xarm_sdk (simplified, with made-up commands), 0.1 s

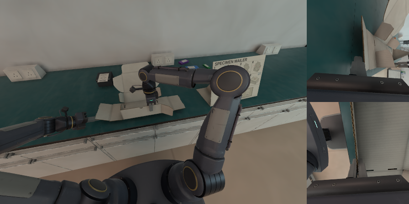R 426 -76 84, -18 -2 -98, 98 -2 -18, 3. L 454 253 33, 41 -70 -58, -1 -64 77, 0. Base. Camera 50 -15 573, 65 -13 -75, -20 -98 0
right.set_servo_cartesian([425.8, -76.0, 83.8, -169.8, 1.2, 88.8])
right.set_gripper_position(22)
left.set_servo_cartesian([454.0, 253.5, 32.8, 127.2, -15.7, 18.6])
left.set_gripper_position(0)
base.move(0.0, 0.0, 0.0)

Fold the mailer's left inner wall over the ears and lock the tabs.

right.set_servo_cartesian([413.3, -71.7, 59.9, -179.4, 0.1, 88.9])
right.set_gripper_position(3)
left.set_servo_cartesian([464.6, 237.9, 65.7, 127.2, -15.6, 18.2])
left.set_gripper_position(1)
